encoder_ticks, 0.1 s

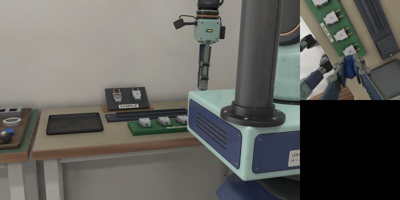R joints -32 21 -38 124 21 40 -96, 418 -5 987, 2 2 -100, 97 -25 2, 16. Torso joints 409. Base. Camera -486 393 1179, 94 -24 -25, -25 -97 1
1682,2281,1613,3464,2291,2502,951,16,409,0,0,2048

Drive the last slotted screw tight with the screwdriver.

1599,2313,1518,3463,2346,2513,1246,0,409,0,0,2048
